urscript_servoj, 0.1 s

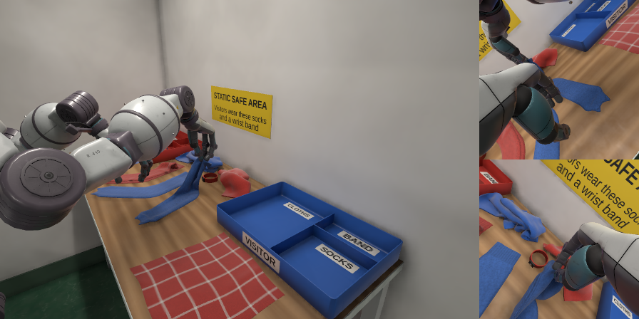R joints 50 21 -42 85 30 -71 20, 789 -58 135, 0 0 -100, 95 31 0, 0, tips 20 54 151, 30 70 154, 5 66 153. L joints 30 19 -47 119 11 -88 36, 532 -48 116, -1 1 -100, -95 31 2, 48, tips 21 -24 153, 30 -92 154, 6 -92 154. Torso joints 569. Base. Camera 382 -884 477, 54 76 -36, 82 -57 1
servoj([0.8647, 0.3691, -0.7355, 1.4881, 0.5289, -1.2385, 0.3524]) # right
rq_move(255) # right
set_thumb([0.020, 0.054, 0.151]) # right
set_index([0.030, 0.070, 0.154]) # right
set_middle([0.005, 0.066, 0.153]) # right
servoj([0.5205, 0.3389, -0.8241, 2.0692, 0.1872, -1.5432, 0.6311]) # left
rq_move(153) # left
set_thumb([0.021, -0.024, 0.153]) # left
set_index([0.030, -0.092, 0.154]) # left
set_middle([0.006, -0.092, 0.154]) # left
set_torso([0.569])
set_base([0.000, 0.000, 0.0000])

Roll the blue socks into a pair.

servoj([0.8634, 0.3847, -0.7257, 1.4794, 0.5454, -1.2265, 0.3321]) # right
set_thumb([0.025, 0.077, 0.140]) # right
set_index([0.029, 0.050, 0.146]) # right
set_middle([0.006, 0.060, 0.150]) # right
servoj([0.5183, 0.2747, -0.8456, 2.0098, 0.0910, -1.5550, 0.7067]) # left
rq_move(154) # left
set_middle([0.006, -0.092, 0.155]) # left
set_base([0.000, 0.000, 0.0001])
